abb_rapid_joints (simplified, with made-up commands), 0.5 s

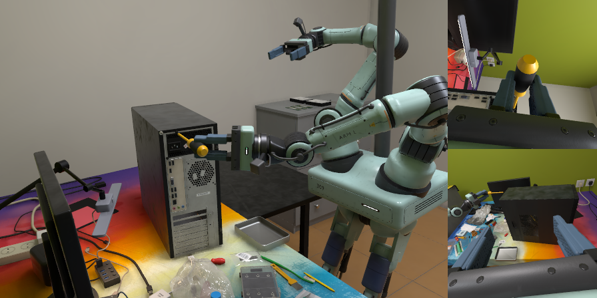R joints 58 -58 -26 124 53 88 89, 90 -313 545, 96 12 -26, 13 -99 2, 94. L joints 22 43 43 92 -46 -26 -99, 631 24 379, 81 -59 5, -5 1 100, 26. Torso joints 331. Camera 1009 738 618, -50 -81 -29, -84 54 -4
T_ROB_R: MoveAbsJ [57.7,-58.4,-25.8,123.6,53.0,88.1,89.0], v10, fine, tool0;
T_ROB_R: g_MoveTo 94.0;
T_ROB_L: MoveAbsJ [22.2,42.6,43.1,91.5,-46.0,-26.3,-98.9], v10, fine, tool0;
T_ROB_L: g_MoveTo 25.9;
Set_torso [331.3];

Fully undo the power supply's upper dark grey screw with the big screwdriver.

T_ROB_R: MoveAbsJ [57.6,-58.3,-25.9,123.6,53.0,88.1,88.9], v10, fine, tool0;
T_ROB_L: MoveAbsJ [21.3,41.7,43.0,91.7,-44.7,-24.0,-98.2], v20, fine, tool0;
T_ROB_L: g_MoveTo 0.1;
